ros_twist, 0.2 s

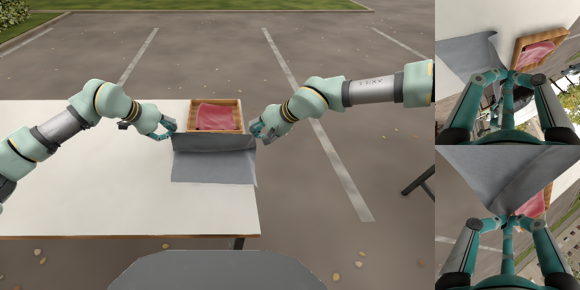R 615 -128 949, 43 39 -81, 73 39 57, 0, tips 0 -10 145, 6 5 144, -6 4 144. L 623 157 950, 43 -46 -78, 84 53 15, 0, tips 0 8 145, 8 -3 145, -7 -2 145. Base. Head 0 45. Camera 108 0 1397, 70 0 -71, 0 -100 0

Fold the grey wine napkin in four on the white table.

right_twist: {linear: {x: 0.055, y: 0.003, z: 0.029}, angular: {x: 0.03, y: 0.14, z: -0.13}}
right_gripper: {position: 0.000}
right_thumb: {thumb_x: 0.000, thumb_y: 0.000, thumb_z: 0.000}
right_index: {index_x: 0.000, index_y: 0.000, index_z: 0.000}
right_middle: {middle_x: 0.000, middle_y: 0.000, middle_z: 0.000}
left_twist: {linear: {x: 0.070, y: 0.000, z: 0.021}, angular: {x: -0.07, y: 0.14, z: 0.09}}
left_gripper: {position: 0.000}
left_thumb: {thumb_x: 0.000, thumb_y: 0.000, thumb_z: 0.000}
left_index: {index_x: 0.000, index_y: 0.000, index_z: 0.000}
left_middle: {middle_x: 0.000, middle_y: 0.000, middle_z: 0.000}
cmd_vel: {linear: {x: 0.000, y: 0.000}, angular: {z: 0.00}}
head: {pan: 0.00, tilt: 0.00}
